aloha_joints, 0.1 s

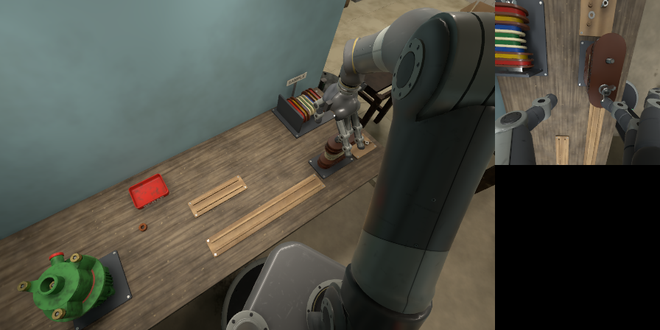R joints -25 32 -7 96 -12 61 119, 595 194 202, 0 0 -100, -48 -88 0, 80, tips 0 -49 176, 30 122 159, 0 54 178, -30 125 157. Torso joints 794. Base. Head 29 60. Camera -2 189 847, 44 24 -87, 49 -87 0
[-0.440, 0.553, -0.122, 1.683, -0.205, 1.068, 2.070, 0.52, 0.000, -0.049, 0.176, 0.030, 0.122, 0.159, 0.000, 0.054, 0.178, -0.030, 0.125, 0.157, 0.794, 0.000, 0.000, 0.000, 0.507, 1.049]

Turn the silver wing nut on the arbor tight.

[-0.426, 0.589, -0.123, 1.622, -0.209, 1.098, 2.047, 0.47, 0.000, -0.049, 0.176, 0.030, 0.126, 0.156, 0.000, 0.045, 0.178, -0.030, 0.125, 0.157, 0.794, 0.000, 0.000, 0.000, 0.507, 1.049]
